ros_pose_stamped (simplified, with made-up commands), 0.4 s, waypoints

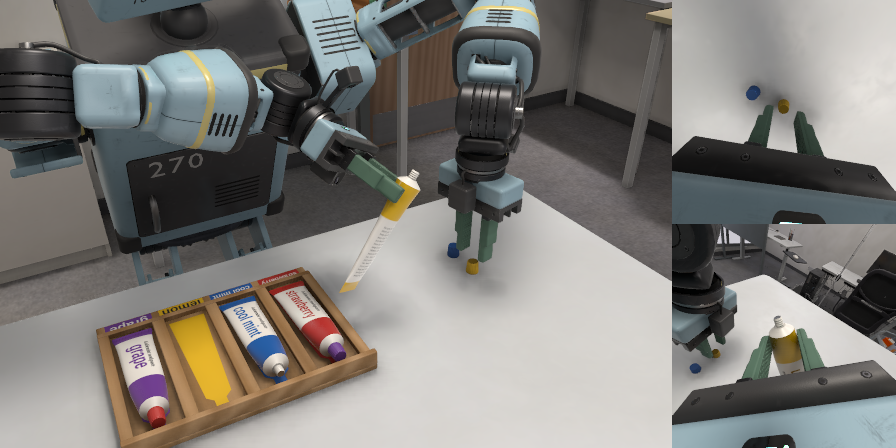R 514 148 178, 84 40 -37, 54 -69 48, 36. L 499 284 44, 0 -1 -100, 98 22 0, 30. Base. Camera 1117 -204 553, -78 35 -51, 43 90 -5
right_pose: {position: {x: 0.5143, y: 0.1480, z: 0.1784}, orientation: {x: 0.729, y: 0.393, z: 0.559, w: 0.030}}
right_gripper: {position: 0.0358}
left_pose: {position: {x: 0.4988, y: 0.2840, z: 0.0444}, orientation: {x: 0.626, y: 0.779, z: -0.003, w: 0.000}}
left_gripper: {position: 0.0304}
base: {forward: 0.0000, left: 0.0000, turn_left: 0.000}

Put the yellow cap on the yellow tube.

right_pose: {position: {x: 0.5140, y: 0.1477, z: 0.1789}, orientation: {x: 0.729, y: 0.394, z: 0.560, w: 0.031}}
right_gripper: {position: 0.0297}
left_pose: {position: {x: 0.4986, y: 0.2843, z: 0.0193}, orientation: {x: 0.626, y: 0.780, z: -0.003, w: 0.001}}
left_gripper: {position: 0.0244}
